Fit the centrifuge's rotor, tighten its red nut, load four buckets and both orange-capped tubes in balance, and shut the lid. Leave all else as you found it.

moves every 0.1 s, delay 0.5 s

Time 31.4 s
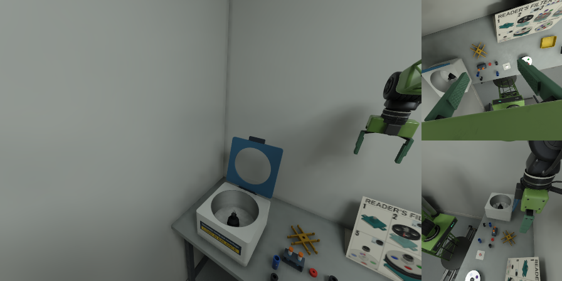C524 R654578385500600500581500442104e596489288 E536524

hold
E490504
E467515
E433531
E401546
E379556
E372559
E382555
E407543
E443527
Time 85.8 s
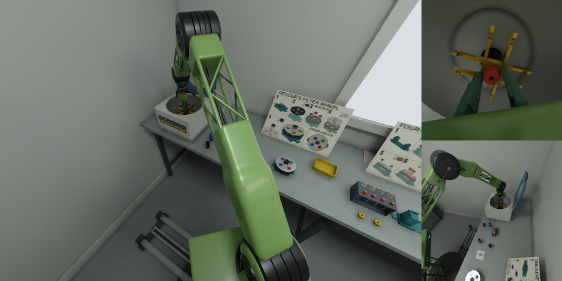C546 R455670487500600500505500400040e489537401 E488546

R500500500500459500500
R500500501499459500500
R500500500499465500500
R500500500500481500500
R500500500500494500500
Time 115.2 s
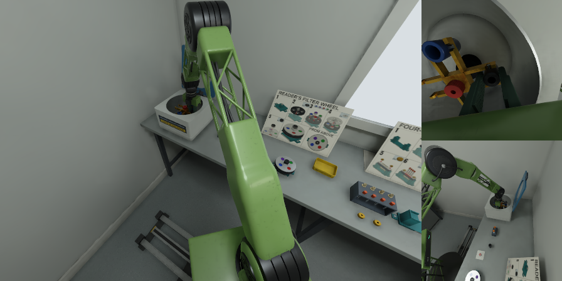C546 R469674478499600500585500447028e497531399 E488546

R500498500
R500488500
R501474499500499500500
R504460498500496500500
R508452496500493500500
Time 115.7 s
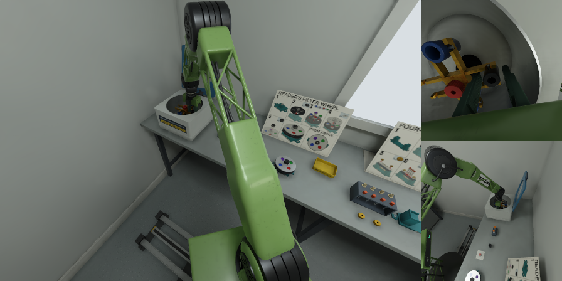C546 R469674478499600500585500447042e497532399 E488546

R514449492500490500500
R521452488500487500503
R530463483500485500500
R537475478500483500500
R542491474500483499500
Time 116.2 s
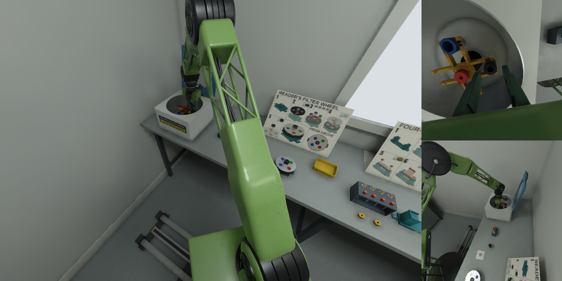C546 R470662478499600500587500450042e499526395 E488546

R546504472499484499500
R546515473499486500500
R545520473500487500503
R544524474500488499500
R543526475500489499500
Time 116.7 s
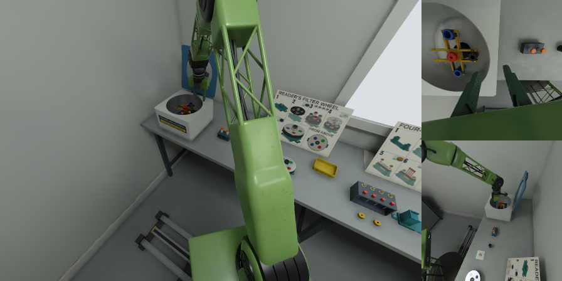C546 R485642469499600501597501475045e509509382 E488546

R542529476499490500500
R541530475499490500500
R541530476500490500500
R541530476500490499500
R541530476500491499503
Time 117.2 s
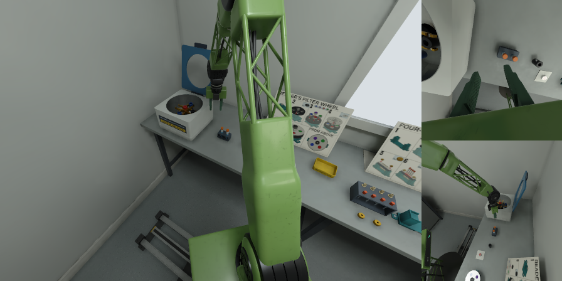C546 R509651455500600500600500501048e522503377 E488546

R541531477500491500500
R541531477500491500500
R540530477500492500500
R533524481500494499500
R525518486500495499500
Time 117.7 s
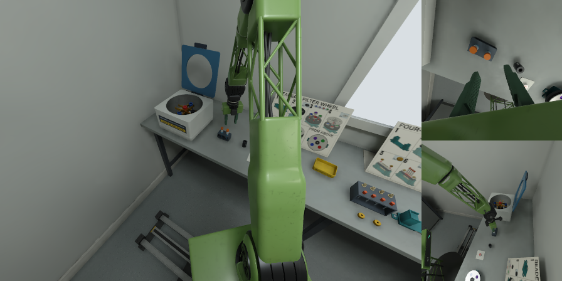C546 R532668442500600500598500520048e534505381 E488546

R513509492
R505503497500499500500
hold
hold
R500509500500500500496
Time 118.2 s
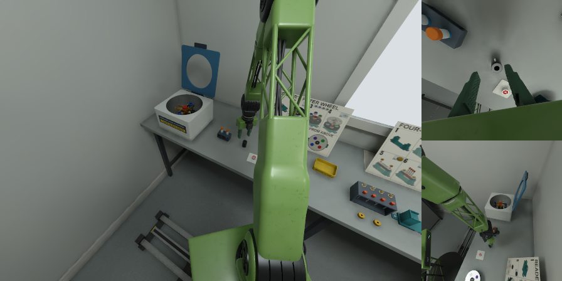C546 R552683430500600500594500533051e548511388 E488546

R500518501500500500495
R500522501
R500520500
R500519500
R500517501
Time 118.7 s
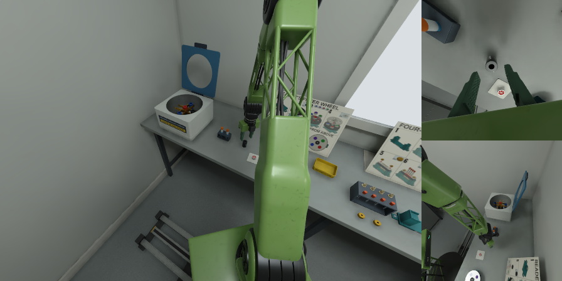C546 R554685429500600500594500535051e551512389 E488546

R500509500
R500503499
hold
R500500500500500500472
hold
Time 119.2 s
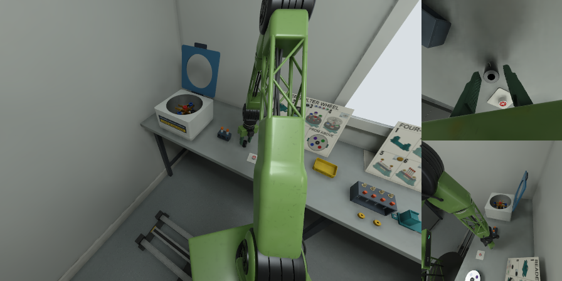C546 R554696429500600500594500535046e552520397 E488546

hold
hold
hold
hold
hold
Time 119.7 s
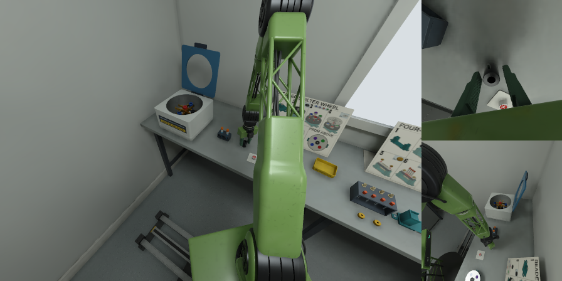C546 R554697429500600500594500535039e552522399 E488546

hold
R498486501
R495472503500502500500
R484462508500507500500
R473460516500511500500
R466459520500512500500
R464460521500512500500
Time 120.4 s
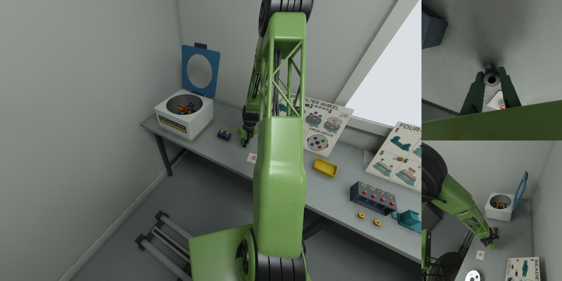C546 R554697429500600500594500535028e552522399 E488546

R462464522500512500500
R460467523500512500500
R458469525500512500500
R457472526500511501500
R456475527500511501500
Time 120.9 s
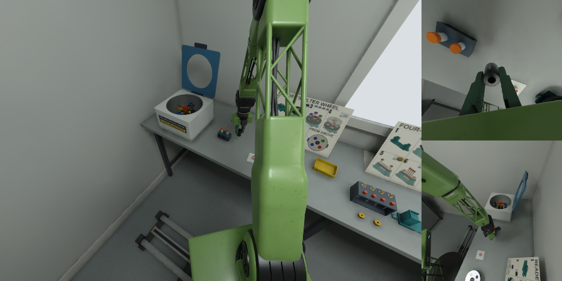C546 R542676436500600500598500520028e543510387 E488546

R455478527500511500500
R453483528500511500500
R452486529500510500500
R452489530500510501500
R451493529501510501500
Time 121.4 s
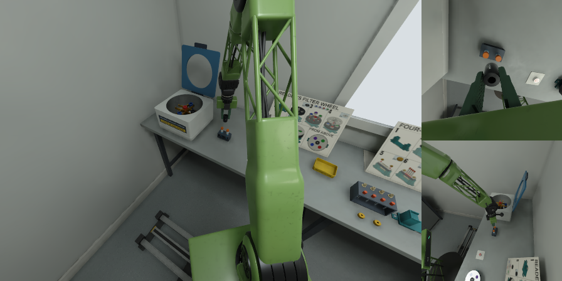C546 R520659449500600500600500498028e530504380 E488546

R451496529501510500500
R450500529500509500500
R450504530500509500500
R451506530501509501500
R451508529501509501500
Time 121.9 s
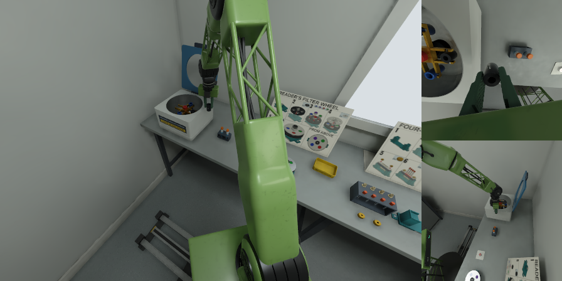C546 R494651464500600499598500478028e516508382 E488546

R452511529500509500500
R452514529500508500500
R455515527501507500500
R463513522501506501500
R473510516501505501500
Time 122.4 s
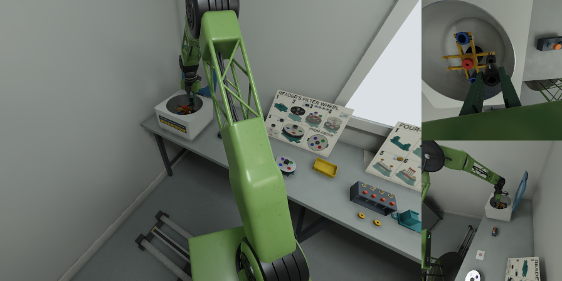C546 R467652480500600500592500461028e500520390 E488546

R486506509
hold
hold
hold
R500509500
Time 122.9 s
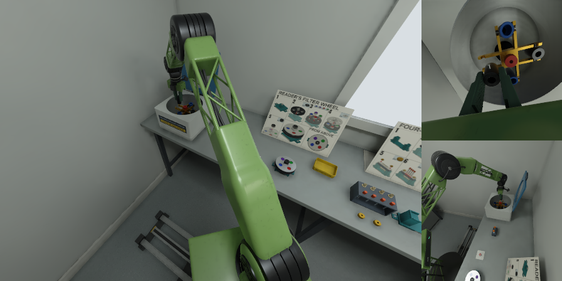C546 R444659493500600499586500449028e486539400 E488546

R500518500
R500522500
R500519500
R500516500500500500500
R500516500
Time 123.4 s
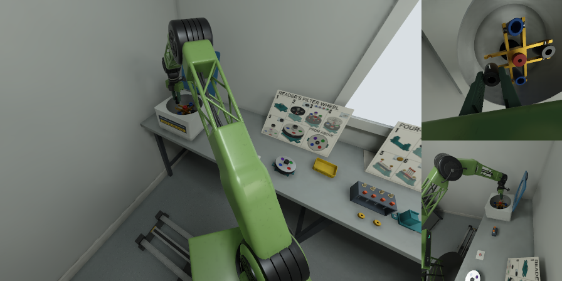C546 R442660495500600500585500448028e483542402 E488546

R500515500
R500512500
R500506500
hold
hold
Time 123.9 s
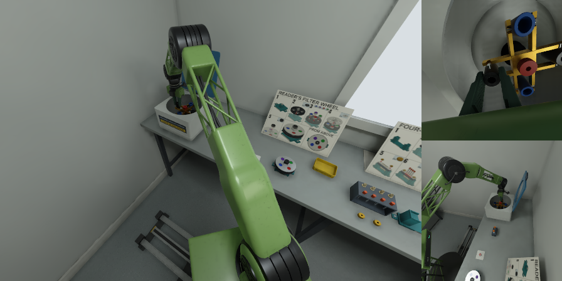C546 R442670495500600500585500448028e482547404 E488546

hold
hold
hold
hold
R500501500500500500514
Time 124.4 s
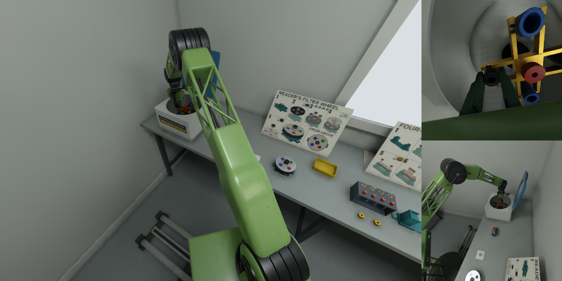C546 R441674495500600500585500448028e481549406 E488546

hold
hold
hold
R501492499
R501480499500501500500
R506468495500507500500
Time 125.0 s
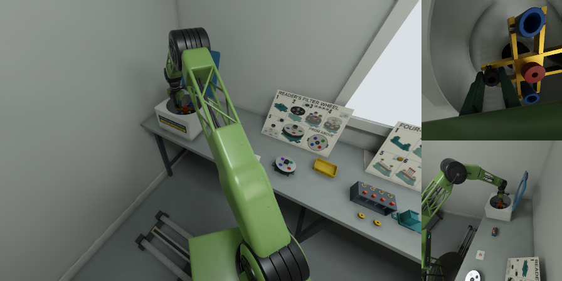C546 R441674495500600500585500448029e481549406 E488546

R515463489500515500500
R527464482500521500500
R536469477500523500500
R542479474499522500497
R545486473499521500500
